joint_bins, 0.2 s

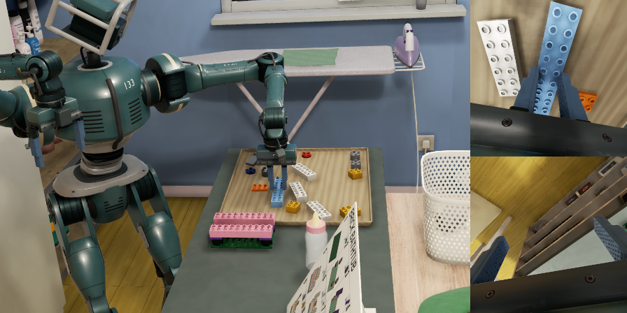R joints -31 139 51 93 130 -94 18, 433 -250 325, 1 0 -100, -35 94 -1, 110. L joints 95 74 -106 110 -93 79 -3, 404 366 38, 0 0 -100, -62 -78 0, 25. Torso joints 368. Base. Camera 1961 -648 945, -80 45 -40, 52 85 -7

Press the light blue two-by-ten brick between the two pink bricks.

128 128 128 128 128 128 128 255 128 128 128 128 128 128 128 28 128 128 128 128
